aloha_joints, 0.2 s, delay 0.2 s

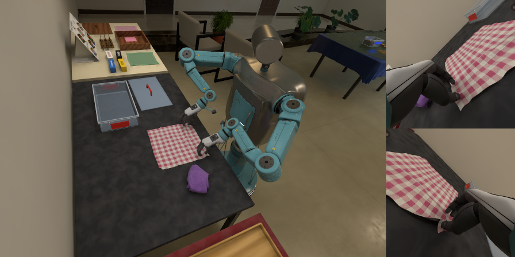R joints 102 30 -127 137 19 -89 123, 430 -118 28, 20 0 -98, 98 -1 20, 23, tips 15 28 124, 22 65 126, 4 67 125. L joints 78 40 -102 137 11 -95 100, 429 122 29, 20 0 -98, -98 -1 -20, 23, tips 15 -28 124, 21 -67 125, 4 -65 125. Torso joints 240. Base. Camera 837 677 850, -36 -62 -69, -91 39 12
[1.355, 0.695, -1.776, 2.393, 0.191, -1.662, 1.752, 0.24, 0.015, -0.028, 0.124, 0.021, -0.067, 0.125, 0.004, -0.065, 0.125, 1.785, 0.519, -2.218, 2.383, 0.338, -1.552, 2.154, 0.24, 0.015, 0.028, 0.124, 0.022, 0.065, 0.126, 0.004, 0.067, 0.125, 0.240, 0.000, 0.000, 0.000]

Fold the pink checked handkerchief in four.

[1.384, 0.704, -1.739, 2.428, 0.242, -1.682, 1.730, 0.31, 0.015, -0.025, 0.125, 0.021, -0.070, 0.125, 0.004, -0.070, 0.125, 1.819, 0.534, -2.183, 2.418, 0.387, -1.565, 2.134, 0.31, 0.015, 0.024, 0.125, 0.021, 0.069, 0.126, 0.004, 0.069, 0.125, 0.240, 0.000, 0.000, 0.000]
